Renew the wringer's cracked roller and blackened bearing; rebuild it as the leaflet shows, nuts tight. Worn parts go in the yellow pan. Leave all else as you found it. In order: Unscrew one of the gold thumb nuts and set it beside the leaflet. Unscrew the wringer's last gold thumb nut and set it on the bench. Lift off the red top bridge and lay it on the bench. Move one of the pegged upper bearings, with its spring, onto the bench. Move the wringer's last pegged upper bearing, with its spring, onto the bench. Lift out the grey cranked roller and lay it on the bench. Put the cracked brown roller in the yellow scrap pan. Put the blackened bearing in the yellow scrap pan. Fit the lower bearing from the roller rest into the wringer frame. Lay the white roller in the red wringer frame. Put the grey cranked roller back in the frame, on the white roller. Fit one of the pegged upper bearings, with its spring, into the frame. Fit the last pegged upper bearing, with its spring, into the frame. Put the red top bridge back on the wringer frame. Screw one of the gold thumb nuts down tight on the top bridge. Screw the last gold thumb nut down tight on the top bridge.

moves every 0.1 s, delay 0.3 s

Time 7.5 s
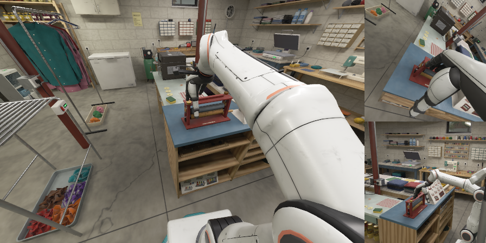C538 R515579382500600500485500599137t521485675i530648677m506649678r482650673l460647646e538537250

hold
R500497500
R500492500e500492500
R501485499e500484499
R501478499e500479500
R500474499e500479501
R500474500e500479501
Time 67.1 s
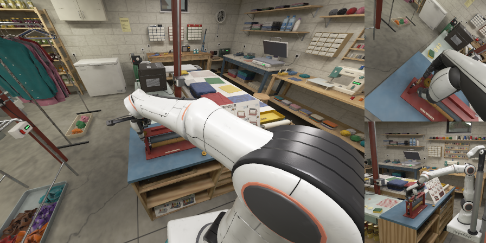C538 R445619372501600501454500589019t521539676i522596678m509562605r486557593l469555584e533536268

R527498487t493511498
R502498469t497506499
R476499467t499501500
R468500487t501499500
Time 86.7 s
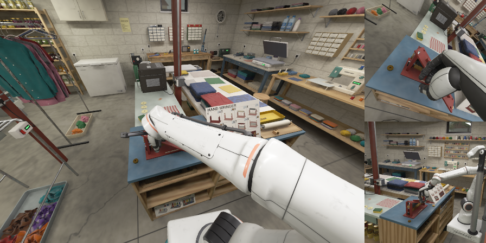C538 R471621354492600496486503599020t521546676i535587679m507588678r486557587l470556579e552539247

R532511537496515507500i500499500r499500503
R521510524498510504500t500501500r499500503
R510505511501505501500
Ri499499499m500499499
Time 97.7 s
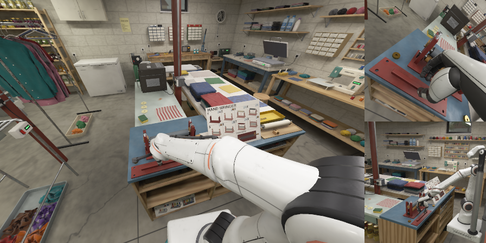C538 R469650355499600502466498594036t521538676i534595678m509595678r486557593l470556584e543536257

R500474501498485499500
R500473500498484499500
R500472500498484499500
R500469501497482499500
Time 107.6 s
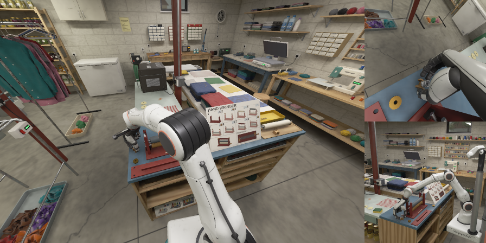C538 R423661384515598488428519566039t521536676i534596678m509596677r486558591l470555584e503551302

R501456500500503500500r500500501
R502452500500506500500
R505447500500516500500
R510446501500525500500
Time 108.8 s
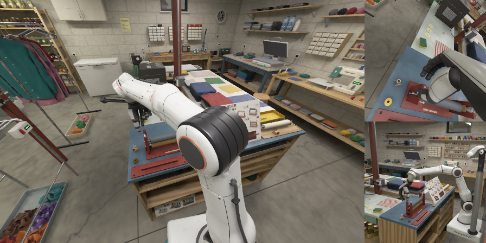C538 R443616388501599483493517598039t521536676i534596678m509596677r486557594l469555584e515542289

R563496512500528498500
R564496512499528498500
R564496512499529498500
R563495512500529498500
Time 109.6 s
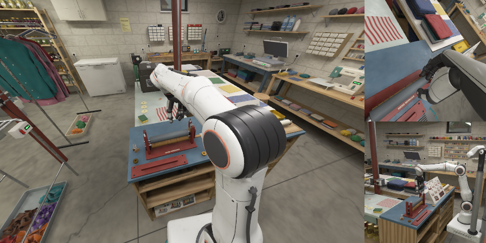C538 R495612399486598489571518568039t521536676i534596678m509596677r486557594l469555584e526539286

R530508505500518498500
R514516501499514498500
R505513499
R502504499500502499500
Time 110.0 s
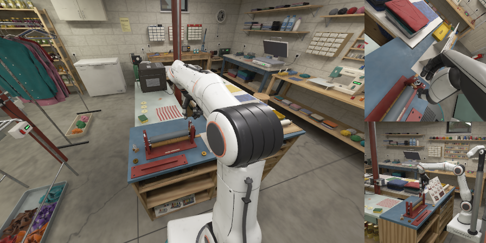C538 R517611404483598495591518538039t521537676i534596678m509596677r486557594l469555584e528540290

hold
hold
R500514500
R500528500
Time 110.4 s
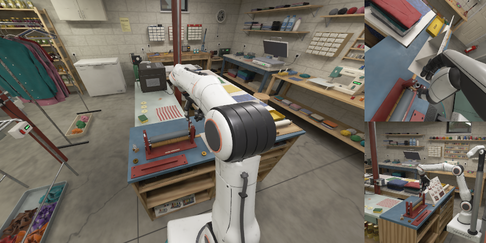C538 R519615404484599496594517529039t521536676i534596678m509596677r486557594l469555584e528541293

R500535499
R500532499500500500500
R500526499
R500519499
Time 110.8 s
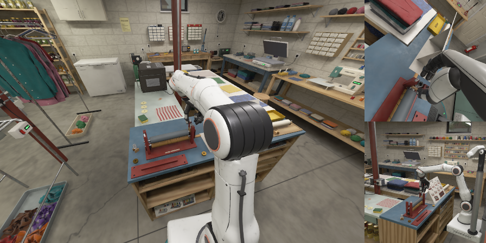C538 R519624404484599495594517529039t521537676i534596678m509596677r486557594l469555584e527541294

R501509498
R501502498
hold
Rt500502500i500499500m500498500
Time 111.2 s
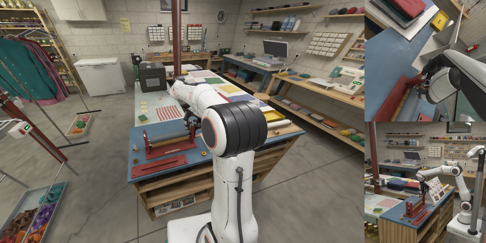C538 R519634404484599495594517529039t521536676i534596678m509596677r486557594l469555584e527542296

Rt500504500i500497500m500496500
hold
Rt500505500i500497500m500496500
Rt500505500i500497501m500496501
Rt500506500i500497501m500496501
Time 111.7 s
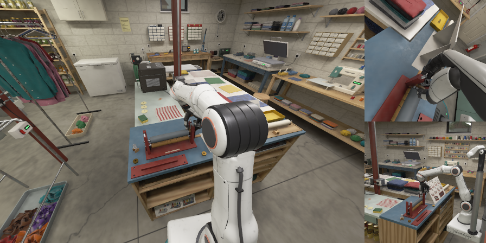C538 R519634404484599495594517529036t521537677i534595678m509594677r486557594l469555584e527542296

Rt500507500i500495500m500501500
Rt500507499i500493499
Rt500508499i500498499
Rt500509499
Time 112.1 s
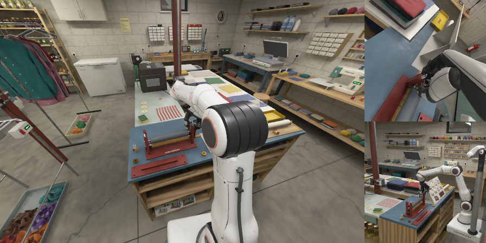C538 R519634404484599495594517529030t521539677i534591679m509590679r486557594l469555584e527542296

Rt500507498i499496499m500498499r500500499
Rt501510497i499493499m500496499r500500497l501501497
Rt501513496i498492498m499495498r500500496l501501496
R501499499r500500496
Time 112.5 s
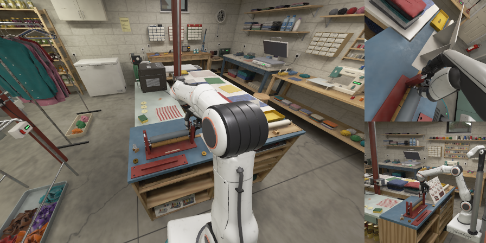C538 R519634404484599495594517529028t521542678i534590678m509592678r486557594l469555584e527542296

R501497499i499493498r500500496l501501496
R501494500r500500496
R501492500r500501496l501501497
R500495499t501508498i499493498r499501496l500501497
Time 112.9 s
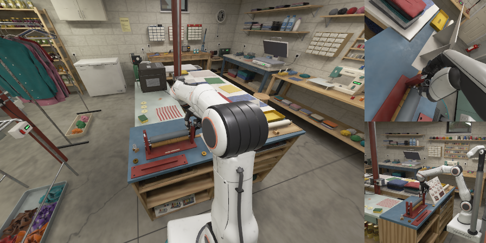C538 R519634404484599495594517529025t521543677i534589678m508590677r486557589l470556580e527542296

hold
Rr499501496l500501497
hold
Rr500501497l500501498
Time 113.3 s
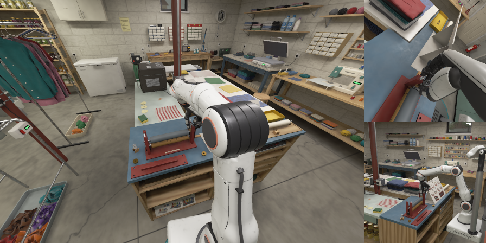C538 R519632405484599495594517529022t521546676i534588678m508589677r486558584l470558576e527542296

Rr500502498
hold
hold
hold
R499489499
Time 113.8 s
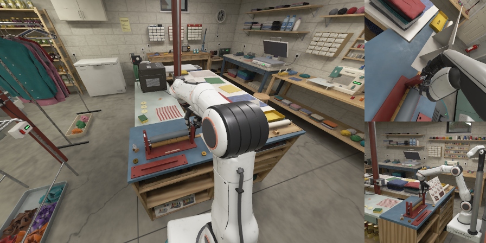C538 R519632404484599495594517529022t521546676i534588678m508589677r486560580l469560573e527542296

R499478499
R500466499
R500458498500499500500
R500456496500497500500
R501462491500495500500
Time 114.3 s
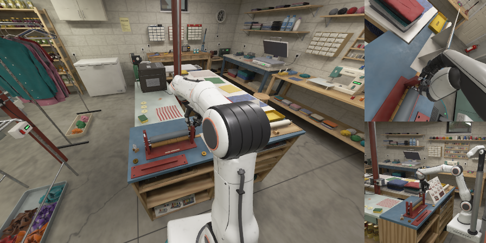C538 R519626404484599495594517529022t521546676i534588678m508589677r486560580l469560573e527542295

R502480479500492500500
R503501465500490500500
R505521456500488500500
R506534453500486500500
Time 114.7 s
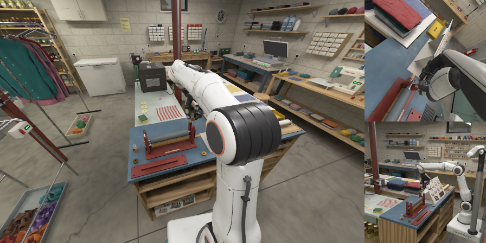C538 R519609401485599495593516534022t521546676i534588678m508589677r486560580l469560573e528540291

R505545456500486500500
R504552463500486500500
R503557475499486500500
R502558484499487500500
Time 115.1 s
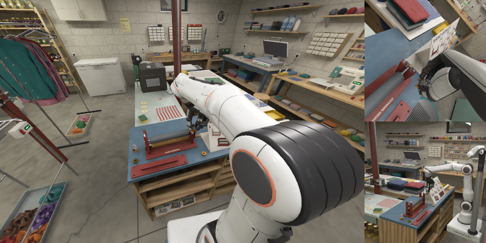C538 R521621383486599492584516552022t521546676i534588678m508589677r486560580l469560573e533536272

R501550492500489500500
R501539497501492500500
R501521500501496500500
R500506500
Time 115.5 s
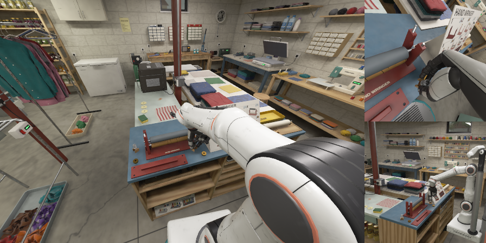C538 R521646373489599487571517568022t521546676i534588678m508589677r486560580l469560573e536536264

hold
R501499500500500500500
hold
hold
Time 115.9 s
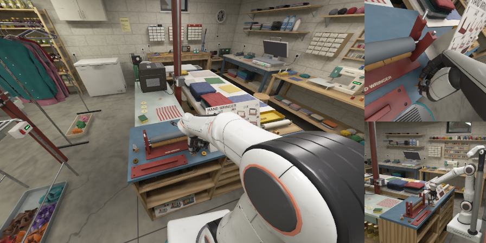C538 R521654372489599487567516573022t521546676i534588678m508589677r486560580l469560573e535536266

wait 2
R500499501
Rt501507499i498492498r500501499
hold
R501500500
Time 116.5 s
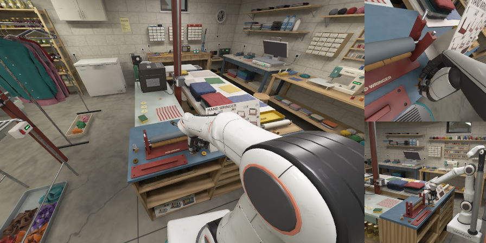C538 R521654373489599487567517573022t521546676i534588678m508589677r486560580l469560573e535536267

Rt501507498i500499500m500497500
Rt500503499
Rt500499500i501502501m500499500r499500500
Rm500498500r500500502l501499501
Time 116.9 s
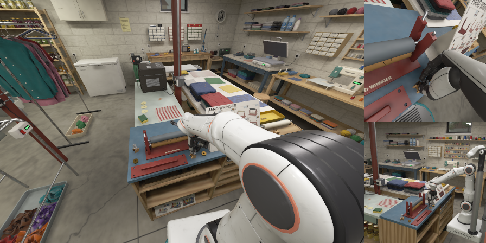C538 R521654373489599487567517573012t522551676i532580676m508587676r486561579l469560573e535536267

Rt499500500r500499502
R501499498t500502500l501499501
R501498497i500499500
Rt500503500m500498499
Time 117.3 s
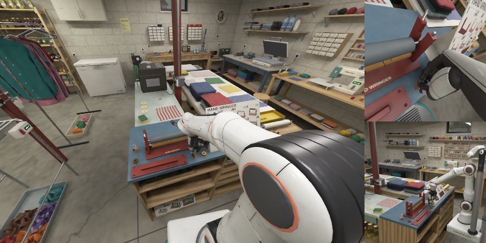C538 R521654373489599487567517573013t522550675i533582677m508587677r486561580l469559573e535536267

R501500498m500497499
R501501498t500503499i500499500
R500502499t500504499i500498500m500496499r500501499
R500504500l500501499
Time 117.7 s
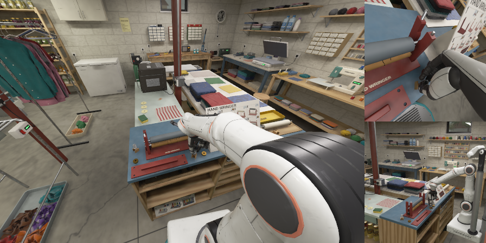C538 R522654372489599487567516573012t522551676i533582677m508587677r486560581l469558574e535536266

R501505500t499504499
R501503500m500495499r499501499
Rt499506498i500499499m500495498
Rt500507498i500498499
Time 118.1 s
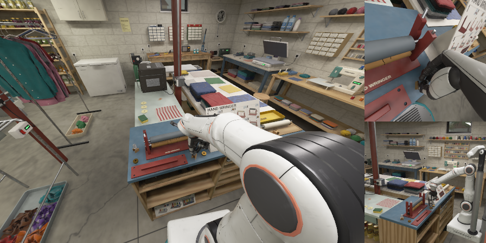C538 R522655372489599487567517573011t522551676i533580677m508586678r486560581l469559574e535536267

Rt500508498r500500499
Rl500500499
Rt499507498
Rt499506498
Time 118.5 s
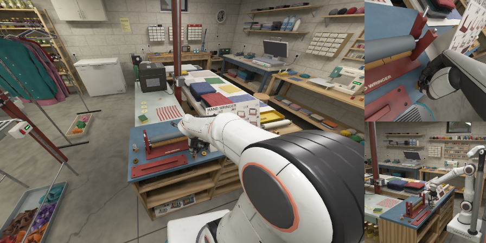C538 R522656372489599487567517573009t522551676i533578676m508585677r485561580l469559573e535536267

R501500499t500502499m500498499
Rt500499500m500501500l500500501
Rt500499500i500502500
R500500500t500499500i500503500m500502500
Rt500498500i500503500m500502500l501500500
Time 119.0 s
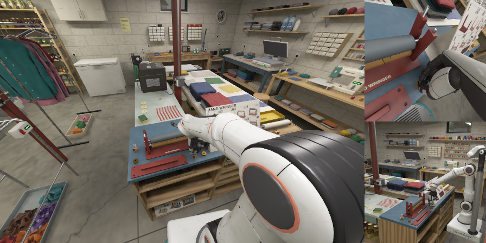C538 R522656372489599487567517573010t522551676i533578676m508586677r486561579l468559572e535536267

Rt500495500i500505500m500505500r500500501l501500501
Rt500489500i500513501m500509500r500499502l502497504
Ri501512501r500497509l502496505
Ri500509501m500503500r500498505l500499505
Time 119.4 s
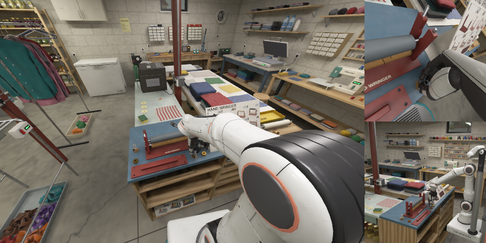C538 R522656372489599487567517573015t522548676i533581676m509588677r486561580l468559573e535536267

Rt499498501m500500501r500499503l500499504
Rr500498505
Rl501500502
Rr500499504l501500502
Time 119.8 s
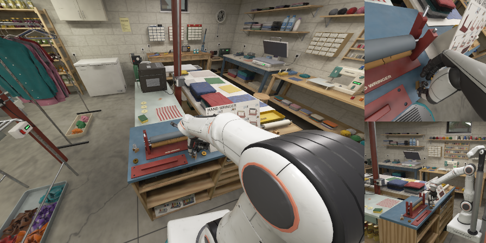C538 R522656372489599487567517573036t522538676i533594677m509596677r486558587l469556579e535536267

Rr500500503l501500502
R501498500r500501502l501500503
R501487500
R500471500t500499500i500501501m500501500
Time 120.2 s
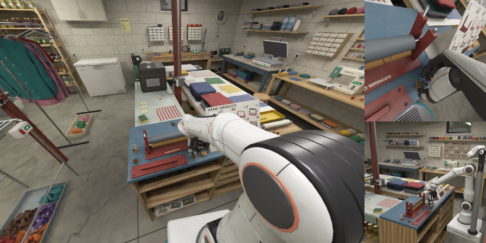C538 R522656372489599487567517573037t521538677i533595678m509596678r486556592l469556582e535536267

R497460500497493502500t500493500i500507501m500506500
R493455501493484505500t500488500i500512500m500512500
R482456503490478506500t500488500i500512500m500511500
R465460505489475507500
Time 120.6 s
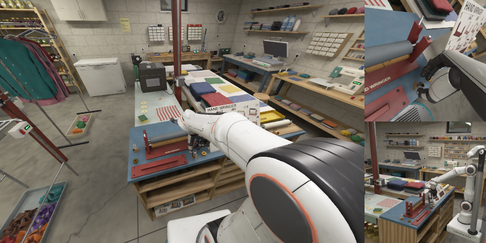C538 R521648372489599487566517573038t521537677i533596678m509596678r486557594l470556584e536536264

R454467513487474506500
R453475526487474504500
R456482535487476503500
R462486535488479503500
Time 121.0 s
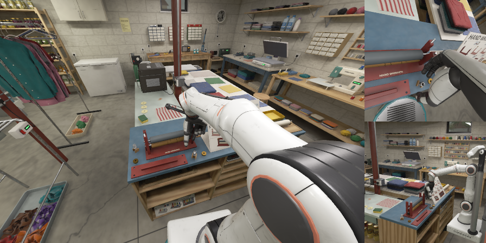C538 R510629373489594469537533587064t521524677i533609678m509609678r486557594l470556584e536536263

R466488535490480503500
R471495531490481503500
R476505524490482502500
R484517515491483501500
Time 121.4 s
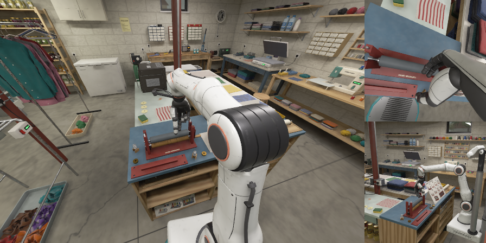C538 R493621386501586450504550586064t521524677i533609678m509609678r486557594l470556584e528539288

R492527506493485500500
R499523501495490500500
R501510499
R501501499
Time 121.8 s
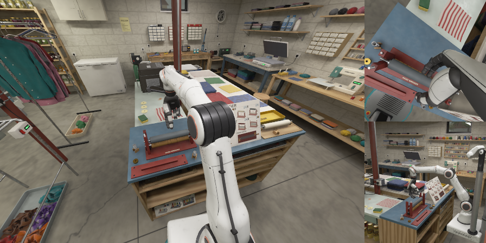C538 R484624395516578440482562576064t521524677i533609678m509609678r486557594l470556584e520550310

hold
hold
R501510500
R500525500501501500500
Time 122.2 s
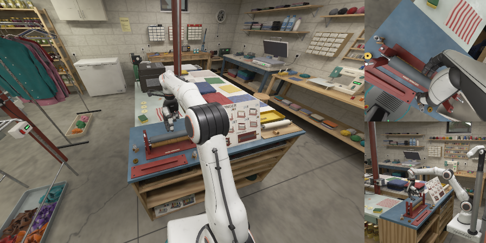C538 R484629395520576439477564573064t521524677i533609678m509609678r486557594l470556584e518553314

R500531499
R500525499
R501514499
R501505499
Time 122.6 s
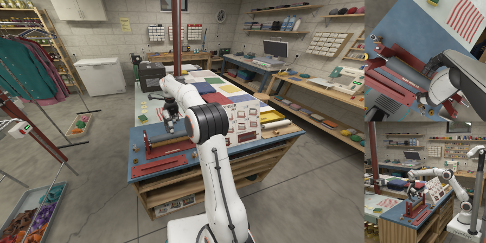C538 R484636395519577439478564573064t521524677i533609678m509609678r486557594l470556584e518554315

hold
Rt500505500i500498500m500498500
Rt500508500i500494500m500494500
hold
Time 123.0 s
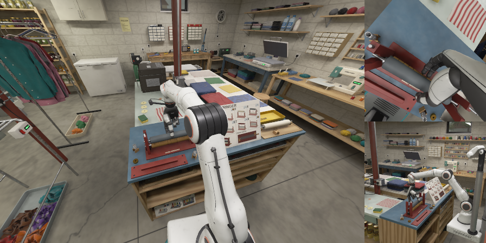C538 R484641395519577439478564573064t521524677i533609678m509609678r486557594l470556584e518554315

Rt500506500i500494500m500494500
Rt500505500i500494500m500494500
Rt500505500i500494500m500494500
Rt500505500i500494500m500494500
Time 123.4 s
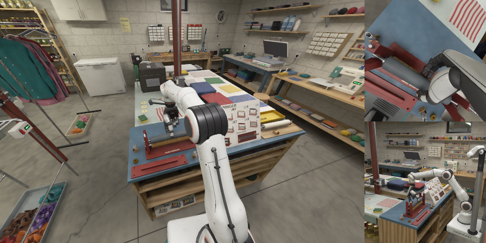C538 R484641395519577439478564574051t521531677i533604678m509603678r486557594l470556584e518554315

Rt500500499i500494500m500499500
Rt500505499i500497499m500498499
Rt502521494i499491497m500491496r500500497l500500498
Rt503536489i498484495m500484494r500500496l501500496
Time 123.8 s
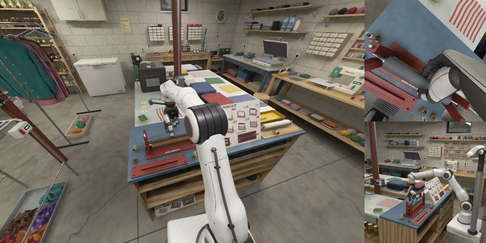C538 R484641395519577439478564574041t521535677i533597679m509597679r486557594l470556584e518554315

Rt504542485i498480494m499480492r500500496l501501496
Rr500500496l501501496
Rt504540486r500500496l501501497
Ri497479494r500501496l500501497
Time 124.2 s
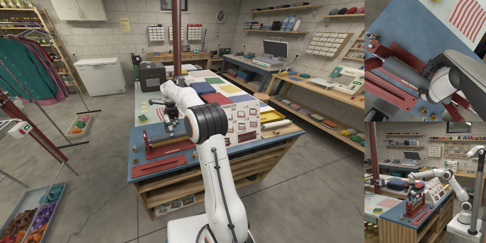C538 R484641395519577439478564574038t521537676i533596678m509596678r486557590l470556581e518554315

Rr500501496l500501497
hold
Rr499501496l500501497
R501488499
